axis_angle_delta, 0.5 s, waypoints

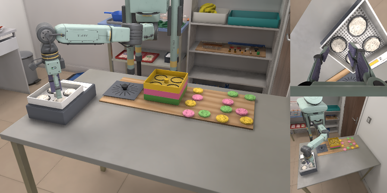R 803 -291 133, 0 0 -100, -82 -57 0, 56. Base. Camera 1719 247 656, -86 -16 -49, -17 99 -2

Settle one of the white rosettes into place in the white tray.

position: 0.0 0.1 -2.9; rotation: 0.01 0.01 -1.00 2.0
base: 0.0 0.0 0.0
